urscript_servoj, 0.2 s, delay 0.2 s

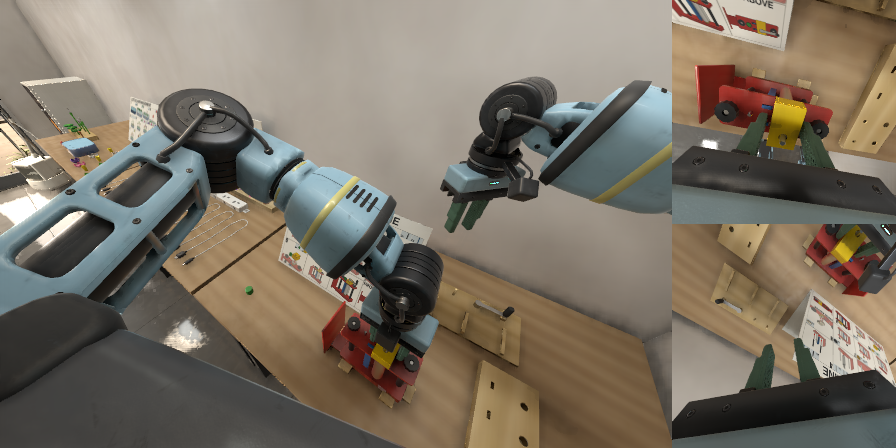R joints 114 21 -84 80 -84 100 -152, 529 -101 327, 1 1 -100, -51 86 1, 28. L joints 121 7 -115 112 -83 63 83, 333 -14 162, 0 0 -100, -30 -95 0, 46. Torso joints 485. Base. Camera 136 26 616, 72 24 -65, 31 -95 0
servoj([1.9831, 0.3752, -1.4621, 1.3879, -1.4644, 1.7434, -2.6448]) # right
rq_move(189) # right
servoj([2.1154, 0.1145, -2.0079, 1.9604, -1.4453, 1.0952, 1.4436]) # left
rq_move(148) # left
set_torso([0.485])
set_base([0.000, 0.000, 0.0000])

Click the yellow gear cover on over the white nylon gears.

servoj([1.9827, 0.3756, -1.4621, 1.3874, -1.4645, 1.7431, -2.6458]) # right
servoj([2.1401, 0.1166, -1.9726, 1.9358, -1.3903, 1.1365, 1.4061]) # left
set_base([0.000, 0.000, 0.0002])
